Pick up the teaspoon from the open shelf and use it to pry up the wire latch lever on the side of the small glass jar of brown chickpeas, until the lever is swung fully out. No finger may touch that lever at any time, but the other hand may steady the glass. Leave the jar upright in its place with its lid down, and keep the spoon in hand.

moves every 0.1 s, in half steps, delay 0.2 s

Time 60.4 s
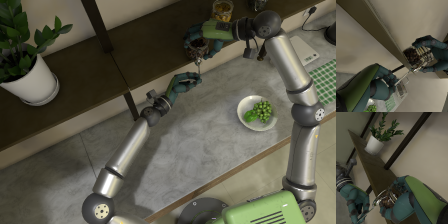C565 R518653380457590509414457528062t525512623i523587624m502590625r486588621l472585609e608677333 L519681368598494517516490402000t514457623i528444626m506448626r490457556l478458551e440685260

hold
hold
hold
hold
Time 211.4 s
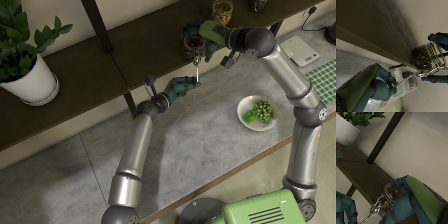C565 R517651382462589526434455560096t515488623i521605624m504606625r488607622l473601604e609677332 L517679365598505520520454414000t515461624i524449625m505447624r490457556l478458551e463659249

hold
hold
hold
hold
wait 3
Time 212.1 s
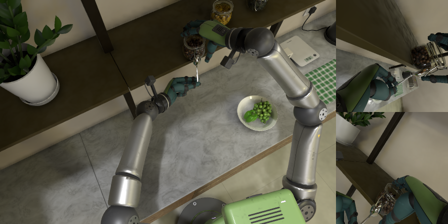C565 R517651382462589526434455560096t515488623i521605624m504606625r488607622l473601604e609677332 L517679365598505520520454414000t515461624i524448626m505447624r490457556l478458551e463659249

hold
Lt503483494i498506498
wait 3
R502494499
R505488495
R511478490
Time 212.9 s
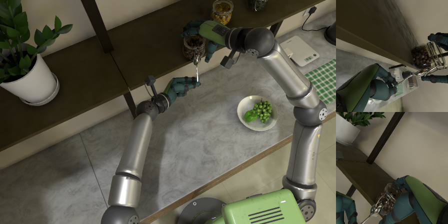C565 R517651382462589526434455560096t515488623i521605624m504606625r488607622l473601604e609677332 L517679365598505520520454414000t515461624i524448626m505447624r490457556l478458551e463659249

R517472488502498499500
R527476482503492497500
R532486479503486497500
R531496481503488497500
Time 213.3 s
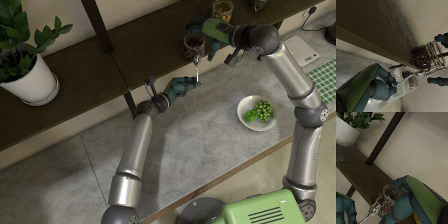C565 R520646380462589526433454559096t515488623i521605624m504606625r488607622l473601604e610675330 L517679365598505520520454414000t515461624i524448626m505447624r490457556l478458551e463659249

R525504481502494499500
R516508485
R513506491e521502497
R507504496
